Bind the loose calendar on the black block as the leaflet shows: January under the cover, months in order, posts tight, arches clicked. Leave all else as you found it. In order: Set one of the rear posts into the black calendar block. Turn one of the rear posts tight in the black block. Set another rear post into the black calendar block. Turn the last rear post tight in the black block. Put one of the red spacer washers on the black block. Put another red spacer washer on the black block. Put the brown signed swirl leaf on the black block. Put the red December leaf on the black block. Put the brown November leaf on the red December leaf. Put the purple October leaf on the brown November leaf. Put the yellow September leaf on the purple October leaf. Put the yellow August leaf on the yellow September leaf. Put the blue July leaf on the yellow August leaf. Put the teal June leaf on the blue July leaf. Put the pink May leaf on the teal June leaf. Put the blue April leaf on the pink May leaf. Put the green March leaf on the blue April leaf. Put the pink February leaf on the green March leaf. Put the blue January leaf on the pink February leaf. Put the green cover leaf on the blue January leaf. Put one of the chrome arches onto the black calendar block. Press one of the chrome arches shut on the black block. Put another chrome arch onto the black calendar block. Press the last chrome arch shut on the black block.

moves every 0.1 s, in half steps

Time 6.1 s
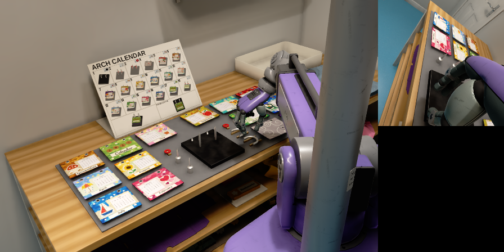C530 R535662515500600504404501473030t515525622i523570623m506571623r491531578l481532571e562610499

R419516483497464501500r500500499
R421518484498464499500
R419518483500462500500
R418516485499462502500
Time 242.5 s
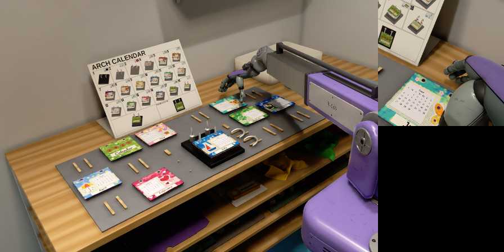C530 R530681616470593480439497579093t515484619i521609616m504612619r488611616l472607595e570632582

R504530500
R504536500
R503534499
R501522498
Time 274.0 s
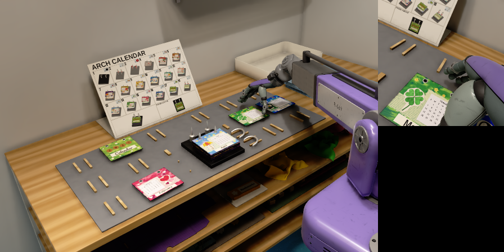C530 R549680590470593479438497578093t515484619i521611616m504611619r487612616l472607595e587631555

hold
hold
hold
hold
R501506498
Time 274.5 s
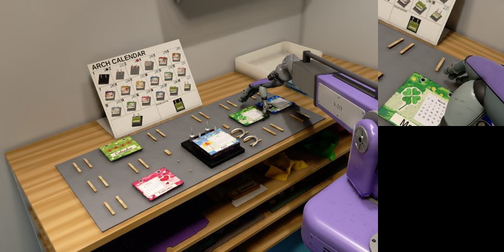C530 R550680590470593480438497578093t515484619i521611616m504611619r487612616l472607595e587631556

R499516497
R498528499
R500534500
R501532498
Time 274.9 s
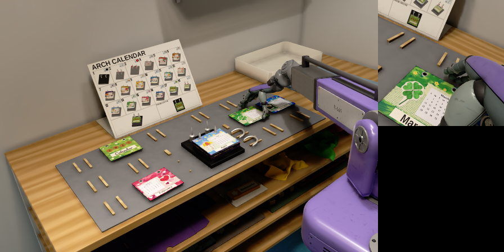C530 R549687590470593480438497578093t515484619i521611616m504611619r487612616l472607595e587636556

R501522498502500501500
hold
R501502498
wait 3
Rt500503502i500491504m500497502r500496502l500493504
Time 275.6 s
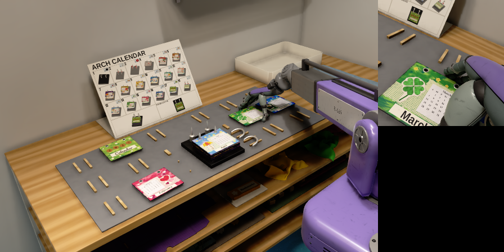C530 R549689590469593480438496578093t515484619i521611616m504611619r487612616l472607595e587639556

Rt500506503i500487504m500493503r500492503l500491506
Rt500509503i500486505m500490503r500490503l500490506
Rt500509501m500495501r500489502
Rt499504500i500503499m500500499r500496501l500501500
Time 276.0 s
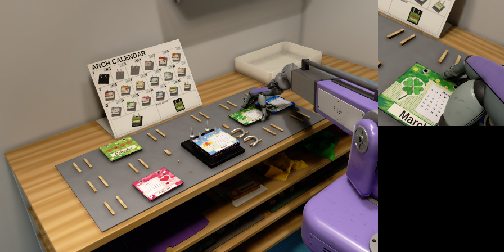C530 R549689590469593481438496578093t516487620i521598621m504606622r487605618l472596601e587639556

Rt498507502i500504499m500499500r500497501
Rt497507501
Ri500499500r501495502
Rt497505501
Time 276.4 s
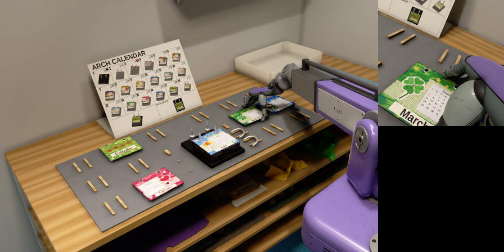C530 R549689590469593480438496578093t516489621i521602620m504608621r487607618l472599600e587639556

Rm501496501
hold
R501498498t496504500
R501488498r500495502
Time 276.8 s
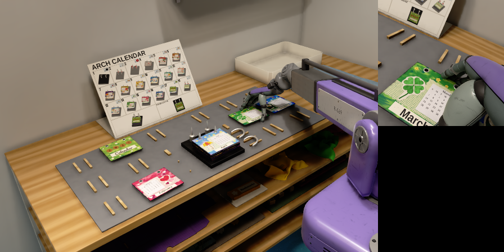C530 R549689590470593480438496578093t516489621i521601620m504608621r487607618l472599600e587639556

R499476497
R490456484r501502499
R481442468r501501500
R467442445501498503500
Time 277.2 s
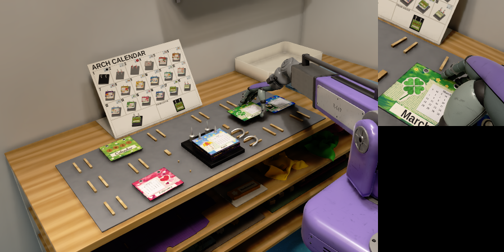C530 R547681587470593480438496578093t514489621i521601620m504609621r488609617l472599600e585632552

R457450426
R451458416501496503500t500503500r500496502
R447464415
R447468415501498503500t501503500r500495502
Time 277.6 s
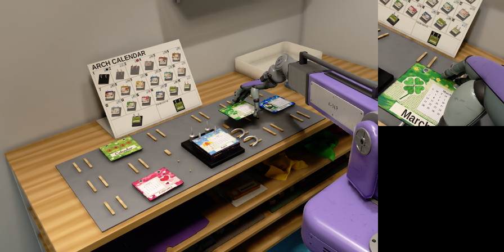C530 R537672571469593481436495577093t515489621i521601620m504609621r488609618l472599600e578625537

R445472414501496503500r500494502
R446478412
R446484412501496503500
R448490413t497503501m500495501r500497501
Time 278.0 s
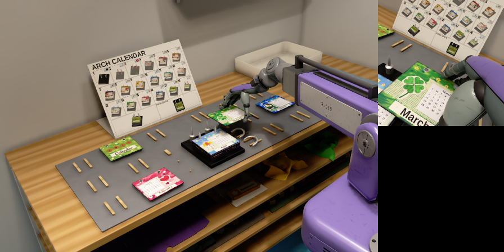C530 R526667552468593481435493576093t516489621i521601620m504609621r487608618l472599600e570621519

R448496413500498504500
R451504419
R458510432499496502500
R471512451
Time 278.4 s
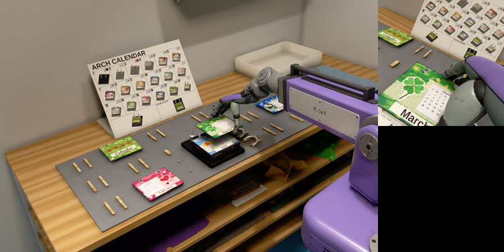C530 R516668536467592481434492575093t515489621i521600620m504608621r487608618l472599600e563622504

R481512470
R493506487
R498502495
hold
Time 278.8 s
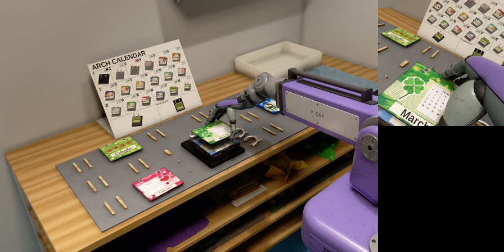C530 R513670532467592480433492574093t515489621i521600620m504608621r487608618l472599600e561623501

hold
R502498501
R502500501
R502506501502502501500
R503510499
R503512499
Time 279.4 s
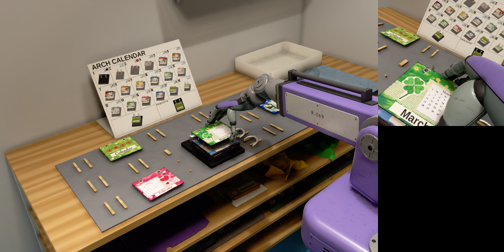C530 R513671532467592481434491574093t515489621i521600620m504608621r487608618l472599600e561624500

R502516501
R502520501
R501520498
R501520498
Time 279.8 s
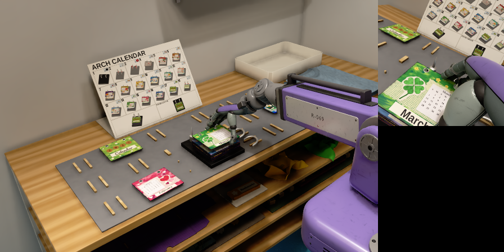C530 R513675532466592481434491575093t515489621i521600620m504608621r487608618l472599600e561628501

R500516500
R502508501
R502502501501500498500
Rt497503500m501495501r500498501
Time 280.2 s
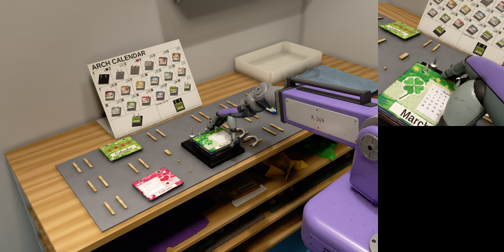C530 R513678532467593481434491575093t515489621i521600620m504608621r487608618l472599600e561629501

R501498498500500500500
Rt498502500m501496501
Rt500501500m500499500r500499500
Rt501500500m499500500r500499500
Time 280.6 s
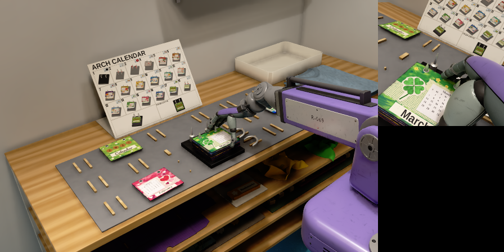C530 R513678532467593481434491575093t515488621i521600620m504609621r487608618l472599600e561629501

R502498501t501499500i500501500m500501500r500500499l500501500
Rt500499499i500502499m500501499r500501499
Rt500499499m500501499r500502499l500502499
Rt500497498i500503498m500502498r500503499l500502499
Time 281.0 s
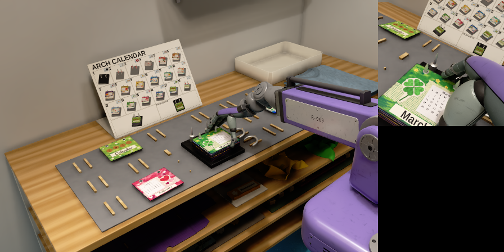C530 R513678532467593481434491575093t515487620i521602619m504610620r487609617l472600599e561629501

Ri500503498r500503499l500502499
Ri500505498m500501500r500501499l500504497
Ri500504498l500504497
R500496500i500504498l500504497
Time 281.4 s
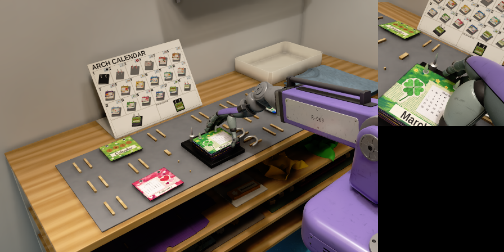C530 R513678532467593481434491575093t516484619i521607617m504612620r487612616l472604597e561629501

R500488500l500503498
R501476498
R499454497
R491440495
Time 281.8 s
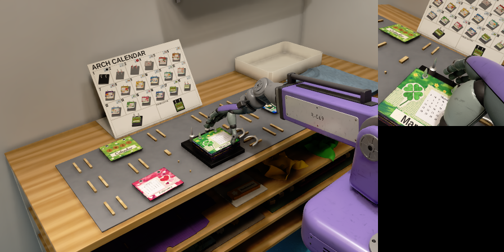C530 R513673532467593482434491575093t516484619i521609615m504612620r487611616l472607595e561625500

R461450480
R431472465498498499500
R413492451
R411506446498498499500
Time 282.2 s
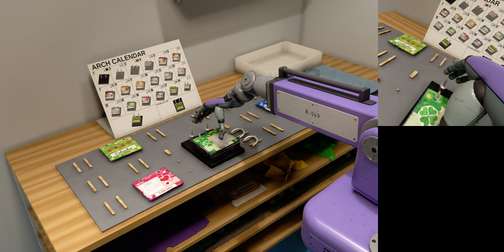C530 R500666525468593481433493574093t516484619i521609615m504612620r487611616l472607595e551619496

R414514440
R415518439498498499500
R421522435
R425524431498500499500
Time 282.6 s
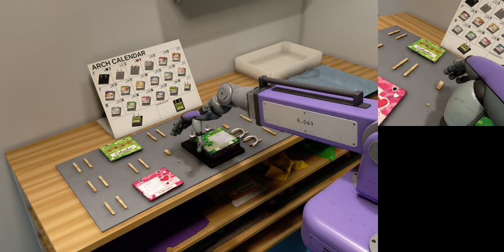C530 R482670513470593479432494573093t516484619i521609615m504612620r487611616l472607595e536622486

R432528427498498499500
R434530426498498499500
R443530431498498499500
R456528437
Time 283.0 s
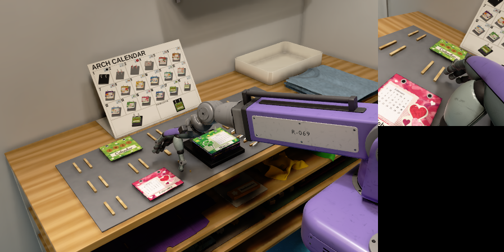C530 R468677497471593478432496573093t516484619i521609615m504612620r487611616l472607595e524627475

R470522453
R483512471498500499500
R493506487
hold
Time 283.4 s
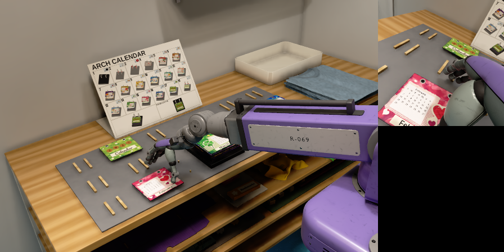C530 R463680490472593477432497573093t516484619i521609615m504612620r487611616l472607595e519630470

hold
hold
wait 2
R504498502
hold
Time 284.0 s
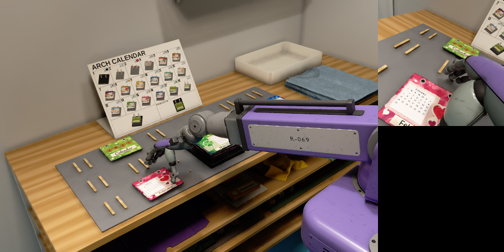C530 R464680490472593477432497573093t516484619i521609615m504612620r487611616l472607595e520630470

hold
hold
R504506500
R504516500
R505528498
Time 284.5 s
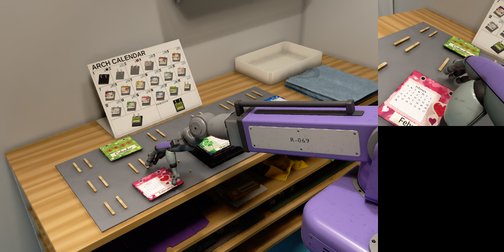C530 R464683490472593477431497573093t516484619i521609615m504612620r487611616l472607595e520631470

R504534500501498503500
R503532499
R502522501500500500500
R503510499
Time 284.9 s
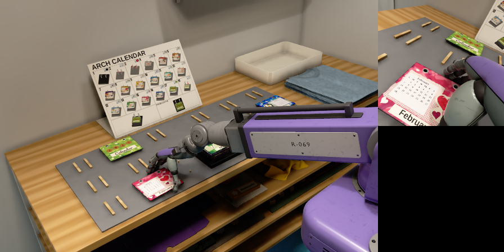C530 R464689490472593477431497572093t516484619i521609615m504612620r487611616l472607595e520637470

hold
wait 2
Rt499503502i500499501m500495502r500498501l500493504
Rt499507503i500495503m500491503r500494503l500491506
Rt500510503i500492504m500489502r500491503l500490506
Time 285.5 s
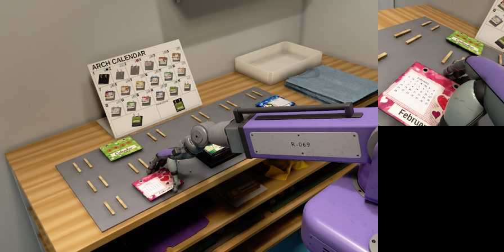C530 R464689490472593477431497572093t515486620i521608617m504608621r487609617l472601598e520637470

Rt500504501i500491504m500501500r500490502
Rt500498499i500491503r500503499l500498501
Ri500493502l500498501
Rt499504501i500503499m500499500r501496502l500503498
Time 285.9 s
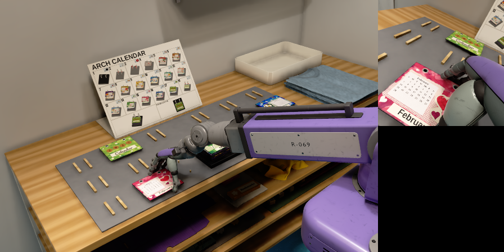C530 R464689490472593477431497572093t516485619i521598621m504608621r487608617l472596601e520637470

Rt499509502i500503499m500497500r501502499
Rr500502499
Rm500496501r500499501l500501500
Rt499502501m500493502r500501500
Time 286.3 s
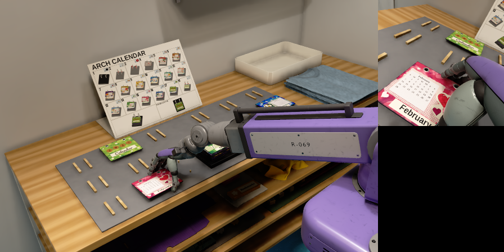C530 R464689490472593477431497572093t516491621i521601620m504610621r487609617l472599599e520637470

Rt499502501r501500500
Rr500498501
Rr500498501
R502488501
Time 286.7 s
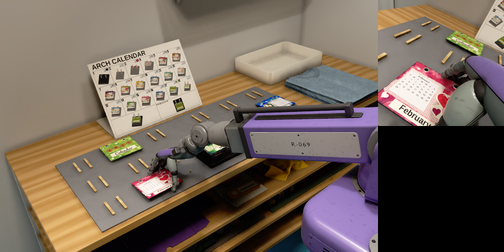C530 R464689490472593477431497572093t516490622i521601620m504609621r488609618l472599600e520637470

R503476504
R510462521t499504501i500499501m501492502r500498501l500499500
R518454543501500503500t500507502i500497501l500497501
R530452565503500504500i500496501l500497501
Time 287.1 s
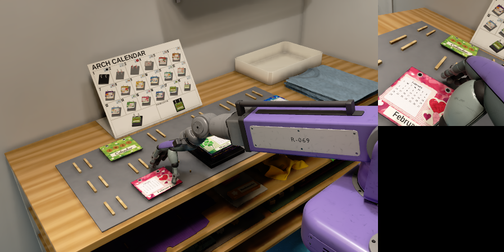C530 R466682494471593477431496572091t515494623i521600620m504602623r488607619l472598600e522632473

R538456575t500498499i500504499m499500500l500501500
R528474550t500498499i500503500m500497500r500496501l500505498
R512490520t500500499i500499501m500496500r500493501l500502499
R504498502502502501500i500493502m500496500r500490500l500497501
